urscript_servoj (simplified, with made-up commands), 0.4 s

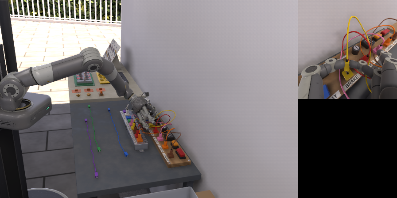R joints -21 66 38 86 87 -79 61, 707 402 80, 82 -15 -56, -18 -98 0, 9, tips 0 -19 157, 30 95 176, 0 14 160, -30 98 175. Torso joints 773. Base. Camera 910 -1108 863, -15 91 -39, 98 19 6
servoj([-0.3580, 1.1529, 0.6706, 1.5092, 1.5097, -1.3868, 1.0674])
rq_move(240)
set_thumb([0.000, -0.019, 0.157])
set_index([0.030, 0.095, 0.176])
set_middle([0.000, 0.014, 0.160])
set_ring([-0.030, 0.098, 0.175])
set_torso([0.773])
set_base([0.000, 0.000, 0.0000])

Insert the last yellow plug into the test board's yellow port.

servoj([-0.3494, 1.1496, 0.6679, 1.5134, 1.5037, -1.3784, 1.0647])
rq_move(255)
set_thumb([0.000, -0.014, 0.155])
set_middle([0.000, 0.006, 0.156])
set_base([0.000, 0.000, -0.0001])
